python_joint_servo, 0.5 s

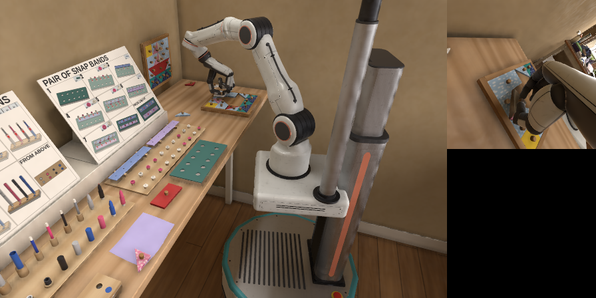R joints 44 31 78 -66 120 82, 377 -439 36, -1 15 -99, -98 -22 -2, 0, tips 24 51 154, 26 81 157, 9 62 99, -14 58 88, -30 57 79. Torso joints 390. Base. Camera 192 991 640, 10 -84 -54, -99 -12 0
arm.servo_j([0.766, 0.548, 1.367, -1.153, 2.097, 1.439])
arm.gripper.move(0.000)
arm.move_thumb(0.024, 0.051, 0.154)
arm.move_index(0.026, 0.081, 0.157)
arm.move_middle(0.009, 0.062, 0.099)
arm.move_ring(-0.014, 0.058, 0.088)
arm.move_little(-0.030, 0.057, 0.079)
torso.move(0.390)
base.move(0.000, 0.000, 0.000)

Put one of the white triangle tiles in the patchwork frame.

arm.servo_j([0.764, 0.556, 1.380, -1.147, 2.074, 1.476])
arm.move_thumb(0.024, 0.052, 0.154)
arm.move_index(0.026, 0.079, 0.156)
